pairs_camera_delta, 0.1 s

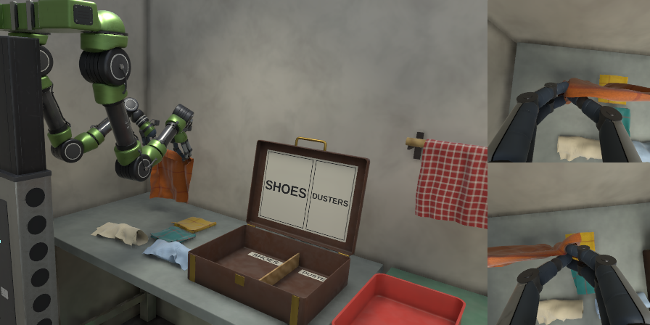R -269 -25 1924, 20 83 53, 81 16 -56, 0, tips 0 -4 144, 12 4 147, -12 2 145. L -427 -57 2031, 19 82 54, 81 17 -56, 0, tips 0 6 144, 12 -7 146, -12 -10 145. Base. Camera 1532, 5 -97 -23

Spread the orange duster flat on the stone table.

R: position x=-12 y=-8 z=+42 rotation rx=+0.3 ry=-0.1 rz=+0.1 thumb thumb_x=+0 thumb_y=+10 thumb_z=-5 index index_x=+0 index_y=-11 index_z=-5 middle middle_x=+0 middle_y=-6 middle_z=-3 | L: position x=-12 y=-8 z=+42 rotation rx=+0.1 ry=-0.1 rz=+0.1 thumb thumb_x=+0 thumb_y=-4 thumb_z=-1 index index_x=+0 index_y=+5 index_z=-2 middle middle_x=+0 middle_y=+1 middle_z=+0 | base forward=+0 left=+0 turn_left=+0.0
